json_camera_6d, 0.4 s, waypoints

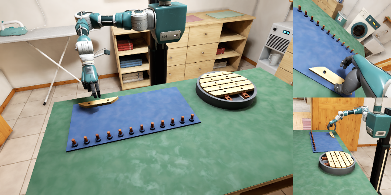R -255 -30 872, 4 79 61, 24 58 -78, 57, tips 15 11 125, 24 82 126, 6 82 125, -10 40 66, -22 39 59. Base. Camera 586, -4 -79 -61
{"arm": {"position": [-0.255, -0.030, 0.872], "rotation": [0.971, -0.175, 0.163, 0.236, 0.582, -0.778], "gripper": 0.057, "thumb": [0.015, 0.011, 0.125], "index": [0.024, 0.082, 0.126], "middle": [0.006, 0.082, 0.125], "ring": [-0.010, 0.040, 0.066], "little": [-0.022, 0.039, 0.059]}, "base": [0.000, 0.000, 0.000]}

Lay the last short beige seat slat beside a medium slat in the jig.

{"arm": {"position": [-0.262, 0.005, 0.899], "rotation": [0.971, -0.173, 0.164, 0.235, 0.578, -0.782], "gripper": 0.057, "thumb": [0.015, 0.011, 0.124], "index": [0.024, 0.083, 0.126], "middle": [0.006, 0.082, 0.125], "ring": [-0.010, 0.040, 0.066], "little": [-0.021, 0.039, 0.060]}, "base": [-0.001, 0.000, 0.000]}
